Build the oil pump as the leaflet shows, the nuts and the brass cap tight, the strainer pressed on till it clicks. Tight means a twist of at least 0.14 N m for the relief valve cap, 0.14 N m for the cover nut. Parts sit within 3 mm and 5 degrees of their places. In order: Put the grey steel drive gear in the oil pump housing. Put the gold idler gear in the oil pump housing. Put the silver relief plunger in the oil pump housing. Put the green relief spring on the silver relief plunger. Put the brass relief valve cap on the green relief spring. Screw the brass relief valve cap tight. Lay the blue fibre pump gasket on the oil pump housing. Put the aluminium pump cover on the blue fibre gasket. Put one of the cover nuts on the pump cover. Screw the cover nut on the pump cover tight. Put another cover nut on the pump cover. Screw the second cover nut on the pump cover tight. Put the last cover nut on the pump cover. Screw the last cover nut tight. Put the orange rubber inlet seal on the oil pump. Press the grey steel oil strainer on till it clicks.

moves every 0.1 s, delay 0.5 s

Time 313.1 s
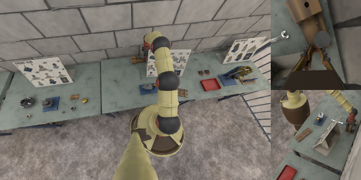C568 R531725447500600500516500599026e537600356

R501484499
R500476499
R497474499
R487477500500499500500
R474481501500497500500
R460479499499496500500
R451473493499495500500
R450470480500496500500
R456470465500497501500
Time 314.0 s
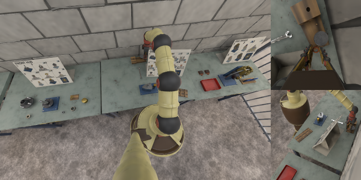C568 R530716447500600500516499599026e537594354

R469474452500498501500
R481479444
R492486439499501501500
R501490437498502501500
R508493436498503500500
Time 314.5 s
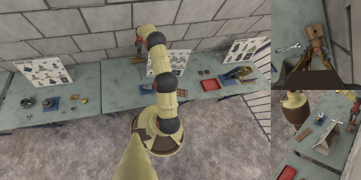C569 R509704443501600500509500600026e526587349

R513495436499503500500
R517497437499504500500
R521498438499505500500
R525500439498505500500
R528502440498506500500
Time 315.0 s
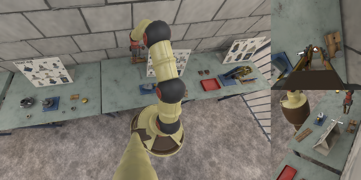C568 R499695415500600501508499600026e523564332

R531503443499507500500
R534503445499508500500
R536504448499509499500
R536505455499509499500
R530504467499508499500
